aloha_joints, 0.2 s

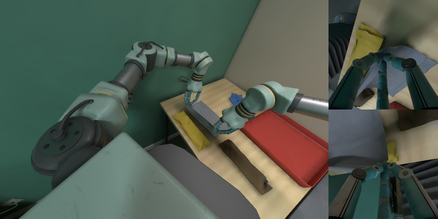R joints 100 16 -110 98 -92 71 37, 447 23 123, -13 23 -97, -94 -33 5, 0, tips 0 -6 148, 6 2 148, -6 6 149. L joints 92 33 -105 74 -109 104 44, 544 233 97, -22 -1 -98, 78 60 -18, 2, tips 0 9 148, 8 -4 149, -7 -6 149. Torso joints 361. Base. Camera 86 50 590, 49 41 -77, 64 -77 0
[1.608, 0.568, -1.832, 1.294, -1.901, 1.821, 0.769, 0.02, 0.000, 0.009, 0.148, 0.008, -0.004, 0.149, -0.007, -0.006, 0.149, 1.740, 0.273, -1.912, 1.717, -1.606, 1.246, 0.642, 0.00, 0.000, -0.006, 0.148, 0.006, 0.002, 0.148, -0.006, 0.006, 0.149, 0.361, 0.000, 0.000, 0.000]

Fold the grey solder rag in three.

[1.605, 0.567, -1.846, 1.297, -1.901, 1.836, 0.765, 0.02, 0.000, -0.006, 0.141, -0.010, 0.006, 0.138, 0.010, 0.006, 0.138, 1.726, 0.272, -1.908, 1.721, -1.598, 1.243, 0.637, 0.04, 0.000, 0.007, 0.141, -0.011, -0.006, 0.137, 0.012, -0.007, 0.137, 0.361, 0.000, 0.000, 0.000]
